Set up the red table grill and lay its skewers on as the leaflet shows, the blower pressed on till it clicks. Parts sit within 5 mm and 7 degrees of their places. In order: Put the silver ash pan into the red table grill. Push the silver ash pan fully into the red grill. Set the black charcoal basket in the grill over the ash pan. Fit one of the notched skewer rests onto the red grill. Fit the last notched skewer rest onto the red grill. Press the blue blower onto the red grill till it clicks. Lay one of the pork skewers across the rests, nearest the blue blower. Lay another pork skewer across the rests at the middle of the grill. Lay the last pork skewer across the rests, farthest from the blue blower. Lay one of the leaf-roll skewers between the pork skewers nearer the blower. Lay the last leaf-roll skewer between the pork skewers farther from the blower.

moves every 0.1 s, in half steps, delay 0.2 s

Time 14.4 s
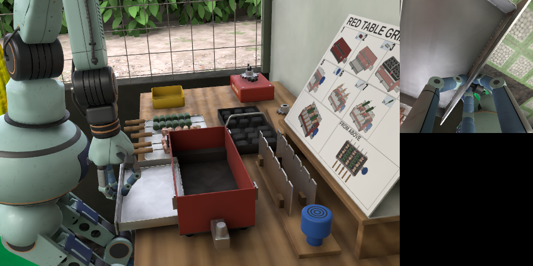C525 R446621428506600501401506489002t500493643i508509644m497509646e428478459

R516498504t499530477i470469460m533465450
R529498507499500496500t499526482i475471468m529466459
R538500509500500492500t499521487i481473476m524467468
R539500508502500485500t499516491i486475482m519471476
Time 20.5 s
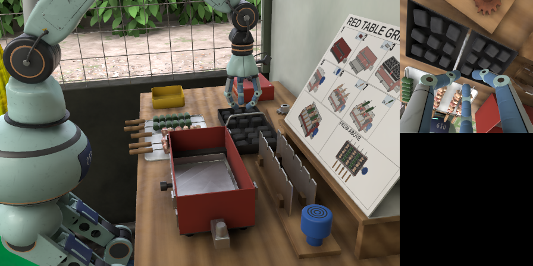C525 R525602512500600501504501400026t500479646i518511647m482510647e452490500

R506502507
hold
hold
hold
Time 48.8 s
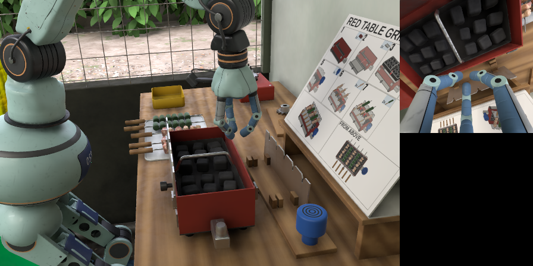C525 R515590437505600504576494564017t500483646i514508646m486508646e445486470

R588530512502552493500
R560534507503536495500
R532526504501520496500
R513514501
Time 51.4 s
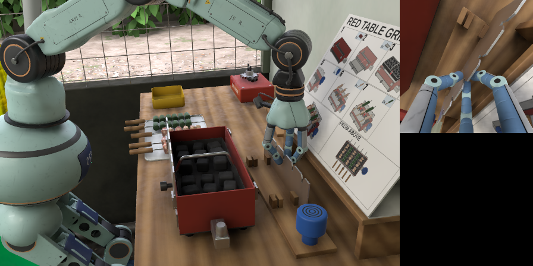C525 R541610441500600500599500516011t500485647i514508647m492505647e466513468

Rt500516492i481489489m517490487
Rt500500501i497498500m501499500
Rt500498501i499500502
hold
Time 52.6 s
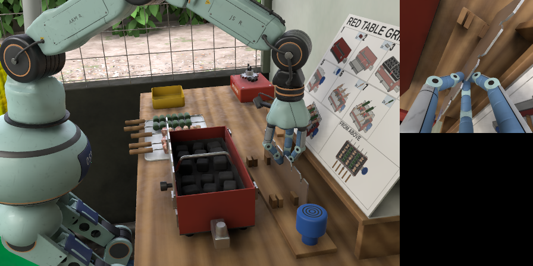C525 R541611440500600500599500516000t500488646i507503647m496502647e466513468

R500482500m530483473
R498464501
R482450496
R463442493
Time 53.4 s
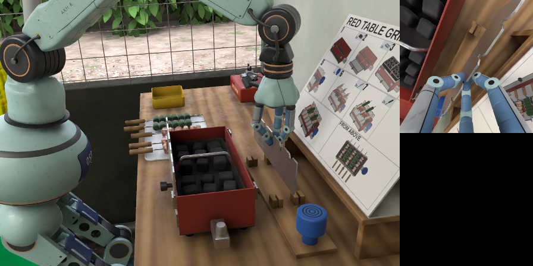C525 R532596439500600500599500515000t500489646i506502646m496502646e460501469

R445460490501502502500
R461474492501502502500
R481488497
R494496500
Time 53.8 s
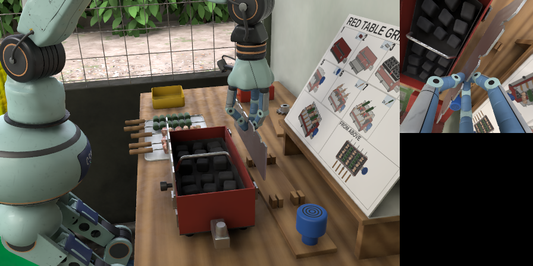C525 R519586437500600500599500513000t500489646i506502646m496502646e448488471

hold
hold
hold
R496508501499502498500
R490516503499502496500
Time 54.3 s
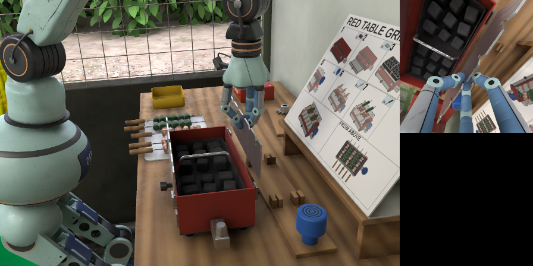C525 R517585436500600500599500513000t500489646i506502646m496502646e446487471

R490516501
R492512500
R489508499
R487504497
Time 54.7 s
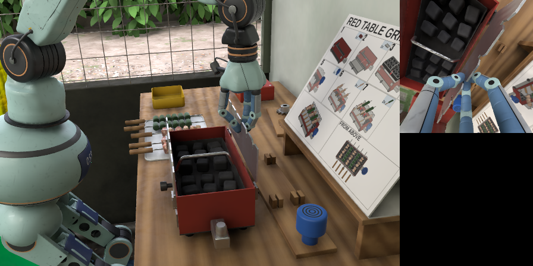C525 R516588437502600500599498512000t500489646i506502646m496502646e446486472

R493504496504500499500
R498508494508500500500
R502508493
R502504493
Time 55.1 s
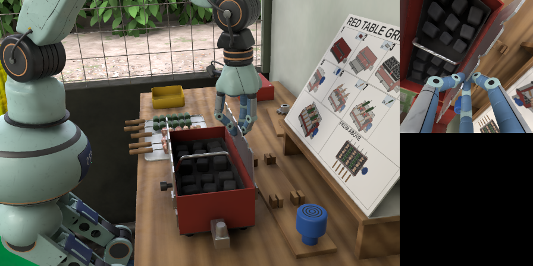C525 R514589436502600501599498512000t500489646i506502646m497502646e445485471

R499504498496500501500
R499508504492500500500
R502512506
R503514503
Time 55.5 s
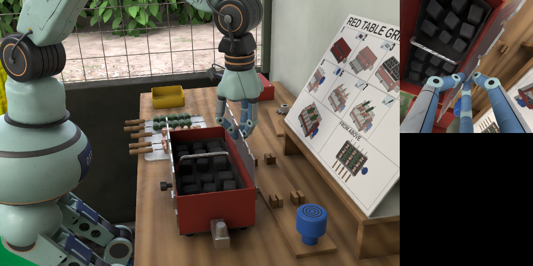C525 R514591435502600502599498512000t500489646i506502646m497502646e446487470

R502518501
R500518500
R500512500
hold
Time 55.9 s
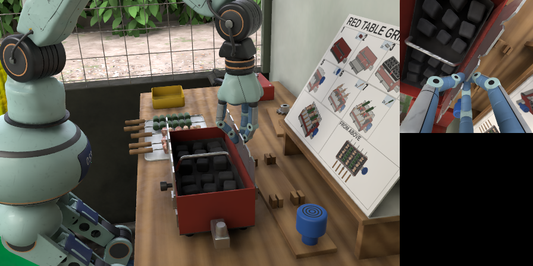C525 R515594436502600500599498512000t500489646i506502646m497502646e447488470

hold
R500500500
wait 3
R500500500
hold
Ri472485475m529483473
Ri473485475
Rt500517491i481489484m520487483
R500502500t500505498i496497496m504496496
R498504501t500499500i504501500m496500500
Rt500497499i506501500m494501500
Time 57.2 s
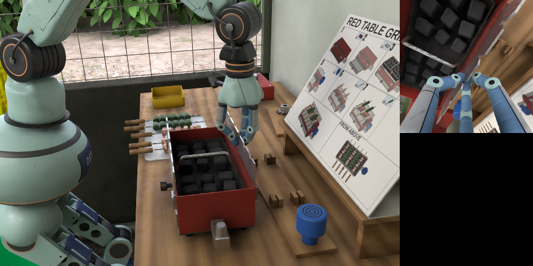C525 R515595436502600500599498512000t500489646i507502646m496502646e448488470

R500504500t500495499i508503500m491503500
Rt500493500i508504501m487506501
Rt500494501i505504501m490506501
Rt500500501i502503501m495503501
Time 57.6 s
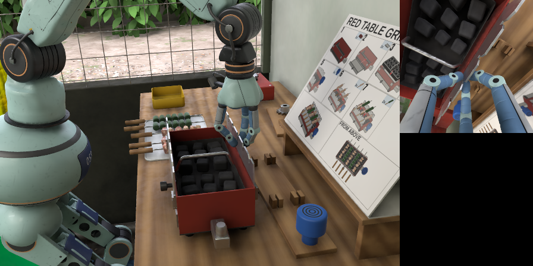C525 R515596436502600500599498512012t500484645i514505646m490504646e448488470

Ri500502500m500501500
Ri499501500
Rm502500500
Rt500501500
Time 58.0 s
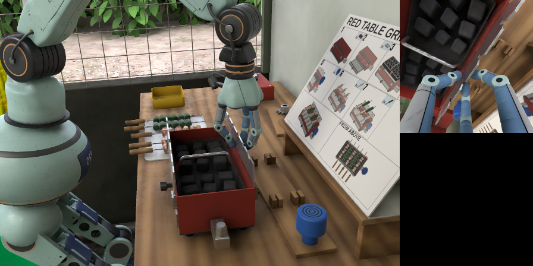C525 R515596436502600500599498512021t500482646i516508646m483509647e448488470

R500494500t500492500i507504500m494504500
R500474500t500480500i517510500m483510500
R503456495498496501500t500476500i520512500m480512500
R511452480496480501500
R523458463495462503500
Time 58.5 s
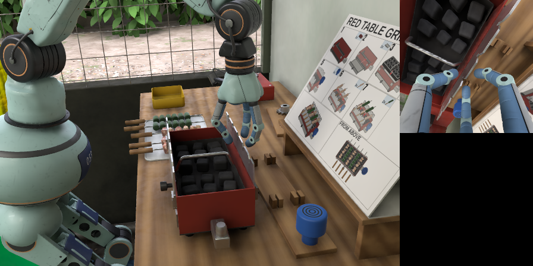C525 R515592436502600500599498513044t500469647i526514647m474514647e447487471

R532472450495448503500
R534486443493440504500
R536496441491438505500
R536504441490438503500
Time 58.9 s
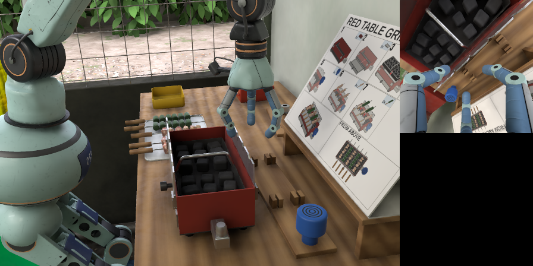C525 R520584427500600496591501542069t500457646i537521646m463521647e448489469

R535512439490436501500
R534518441489436499500
R534524441489438499500
R535528439489438497500
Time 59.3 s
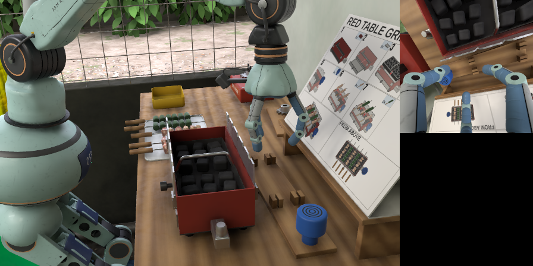C525 R528585414501599489561508579069t500457646i537521646m463521647e454497463

R533528439491436496500
R534530441490438494500
R534536441490438494500
R532540444492440494500
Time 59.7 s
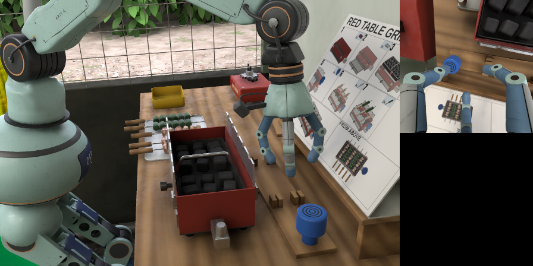C525 R535591400509598484518514597070t500457646i537521646m463521647e458507456

R526540452494450493500
R519536464496464493500
R509520481497482495500
hold
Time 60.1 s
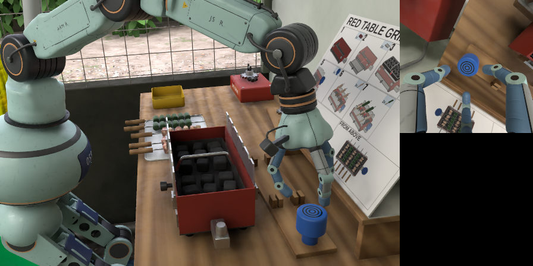C525 R542599389519597485479519596070t500457646i537521646m463521647e460518448

hold
R501500502500500500500
hold
hold
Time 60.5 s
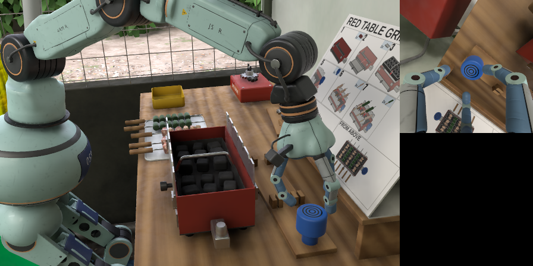C525 R543601388521597485475520595070t500457646i537521646m463521647e460520446

hold
R496516501504500507500
R494534500507500512500
R495540497507500511500
R498538499505500505500t500505500i496498500m504498500
R500534500502500501500
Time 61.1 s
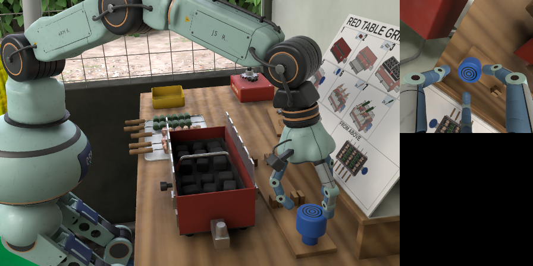C525 R542604388517598488474516595070t500457646i537521646m463521647e462526445

R500528500i494497499m506497499
R500516500t500517496i478488493m522487493
R500506500t500508499i491495498m509495498
R500500500t500496501i505503502m495503502
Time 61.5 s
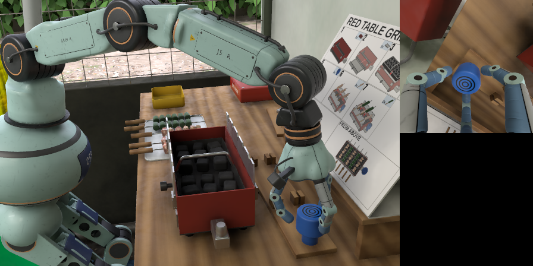C525 R541612388514599490474513595061t500461646i533519646m467519647e463532443

Rt500505499i494497499m506497499
Rt500522492i474485488m528484487
Rt500537482i458476471m543476470
Rt500539478i456474465m545474464
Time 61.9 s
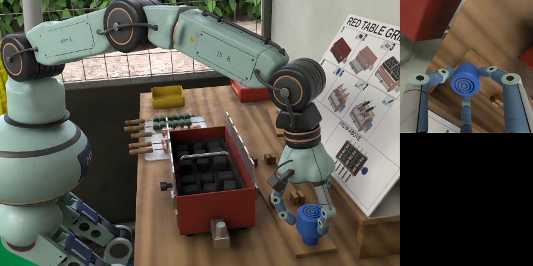C525 R541612388514598490474514595052t500465646i529517646m471517646e463532443

R500496500
R500482500
R496464499t500537479i456474465
R475454498500502500500m544473464
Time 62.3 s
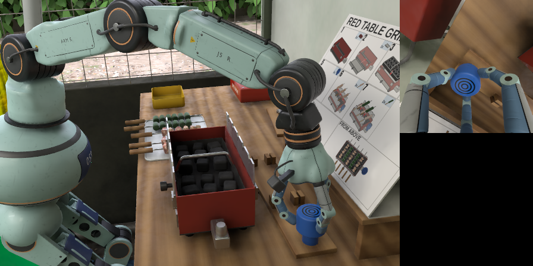C525 R541612388514598490474514595046t500469645i527516645m474516646e463532443

R449454497500504500500
R426456495500508500500
R411462493501510502500
R407468494501510502500
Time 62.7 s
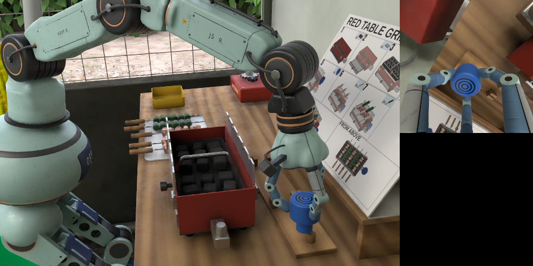C525 R536604387514598490475514596046t500469645i526516645m474516646e460521445

R409472493501510502500
R427478497501508502500
R449484497
R475492498500502500500
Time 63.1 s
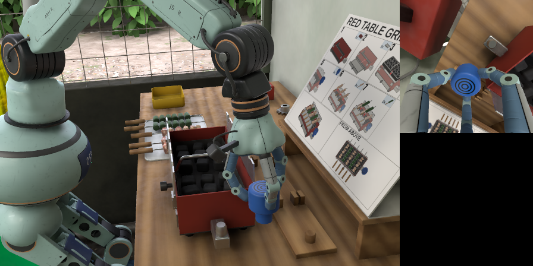C525 R517597386513598489482514597046t500469645i526516645m474516646e449502447

hold
R500498500
R500498500501500502500
R500500500
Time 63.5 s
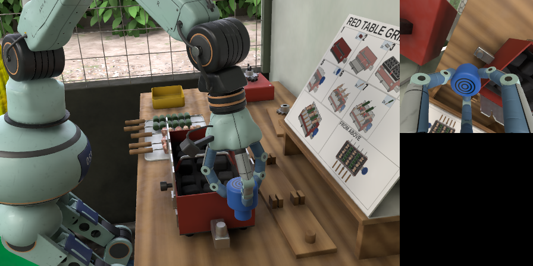C525 R510595386513598488484514598046t500469645i526516645m474516646e445497449

hold
hold
hold
R484504500
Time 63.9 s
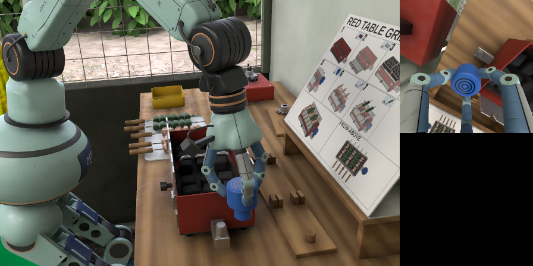C525 R510595385513599489484513598046t500469645i526516645m474516646e446497449

R467508499502500501500
R460510498505500503500
R460512498
R473518499502500501500
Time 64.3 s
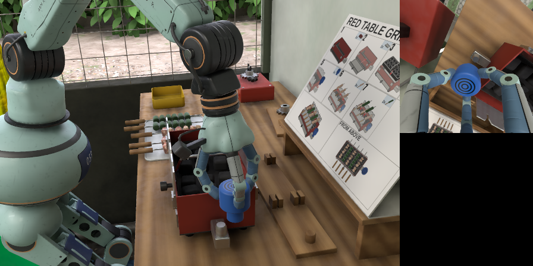C525 R505596385512599490484512598046t500469645i526516645m474516646e444496449

R487522499
R496524499
R500522500
R500514500
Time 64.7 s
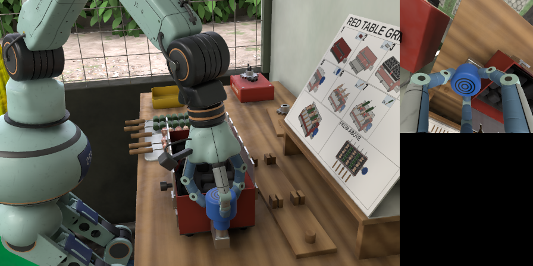C525 R500600385511599491484510598046t500469645i526516645m474516646e443495447

hold
hold
hold
R500504500
R500510500
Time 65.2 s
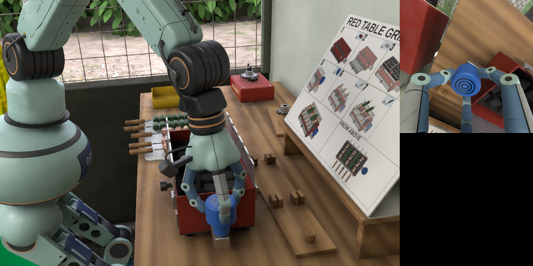C525 R500603385511599491484510598046t500469645i526516645m474516646e444497447

R500514500
R500514500
R502520501t500536480m543472464
R502524501
